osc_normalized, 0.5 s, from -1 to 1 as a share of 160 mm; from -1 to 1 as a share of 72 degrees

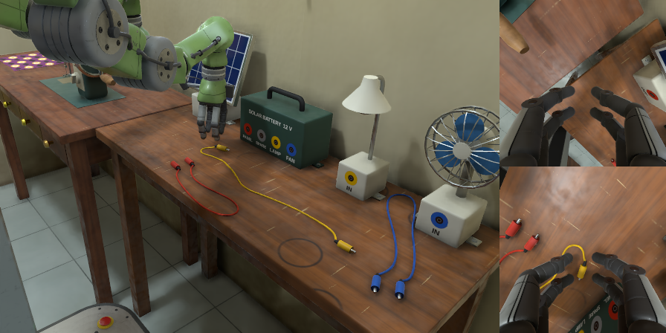R 484 35 54, -2 3 -100, 78 62 0, 28, tips 18 -22 147, 18 22 147, -18 22 147, -18 -22 146. L 447 355 135, 6 2 -100, 78 -63 3, 24, tips 18 20 147, 18 -20 147, -18 -20 147, -18 20 146. Base. Camera -147 -829 522, 59 66 -47, 76 -66 2

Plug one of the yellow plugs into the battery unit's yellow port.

[0.011, -0.009, -0.109, 0.005, 0.000, -0.022, 0.80, 0.000, 0.037, -0.007, 0.000, -0.042, -0.010, 0.000, -0.041, -0.009, 0.000, 0.032, -0.005, 0.000, 0.000, 0.000, 0.000, 0.000, 0.000, 0.62, 0.000, 0.000, 0.000, 0.000, 0.000, 0.000, 0.000, 0.000, 0.000, 0.000, 0.000, 0.000, 0.000, 0.000, 0.000]
